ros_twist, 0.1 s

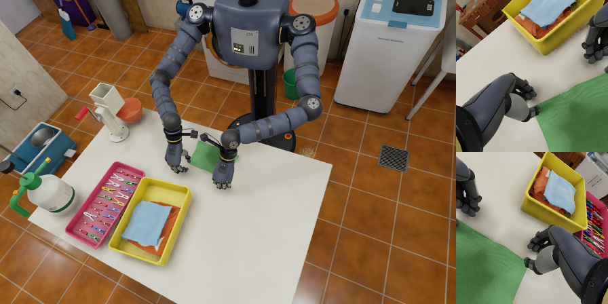R 636 -91 906, -21 13 -97, 98 -3 -21, 21, tips 15 29 124, 21 65 125, 4 65 125, -13 65 122, -28 67 109. L 642 77 905, -22 -11 -97, -98 4 21, 21, tips 15 -29 125, 21 -65 125, 4 -65 126, -13 -65 122, -27 -67 109. Base. Camera 1043 398 1879, -45 -30 -84, -38 92 -12

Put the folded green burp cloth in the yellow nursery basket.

right_twist: {linear: {x: 0.037, y: -0.001, z: 0.006}, angular: {x: -0.08, y: -0.20, z: 0.05}}
right_gripper: {position: 0.021}
right_thumb: {thumb_x: 0.000, thumb_y: 0.000, thumb_z: 0.000}
right_index: {index_x: 0.000, index_y: 0.000, index_z: 0.000}
right_middle: {middle_x: 0.000, middle_y: 0.000, middle_z: 0.000}
right_ring: {ring_x: 0.000, ring_y: 0.000, ring_z: 0.000}
right_little: {little_x: 0.000, little_y: 0.000, little_z: 0.000}
left_twist: {linear: {x: 0.042, y: 0.001, z: 0.008}, angular: {x: 0.06, y: -0.28, z: 0.02}}
left_gripper: {position: 0.022}
left_thumb: {thumb_x: 0.000, thumb_y: 0.000, thumb_z: 0.000}
left_index: {index_x: 0.000, index_y: 0.000, index_z: 0.000}
left_middle: {middle_x: 0.000, middle_y: 0.000, middle_z: 0.000}
left_ring: {ring_x: 0.000, ring_y: 0.000, ring_z: 0.000}
left_little: {little_x: 0.000, little_y: 0.000, little_z: 0.000}
cmd_vel: {linear: {x: 0.000, y: 0.000}, angular: {z: 0.00}}
